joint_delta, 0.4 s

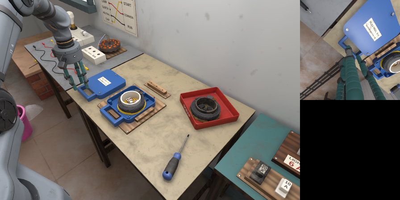R joints -46 19 55 76 -16 59 -57, 575 314 75, -1 0 -100, 93 -38 -1, 46. Torso joints 799. Base. Camera 106 -282 594, 65 33 -68, 42 -91 -4

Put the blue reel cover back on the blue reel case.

R499500523497508476507500 B500500500
